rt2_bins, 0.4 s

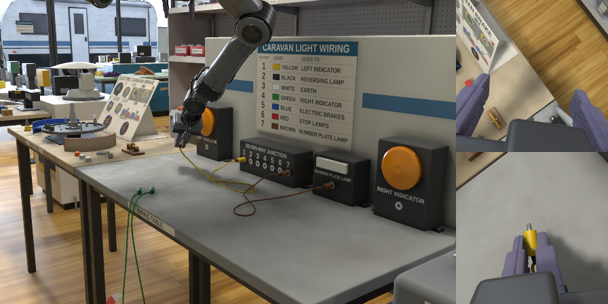R 438 -47 891, 38 52 -76, 65 -74 -18, 13. L 777 151 1338, 46 22 -86, 28 -96 -10, 94. Base. Camera -988 -899 1229, 88 41 -22, 43 -90 1

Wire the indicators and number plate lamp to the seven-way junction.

0 149 127 134 141 138 71 254 128 128 128 128 128 128 0 128 128 128
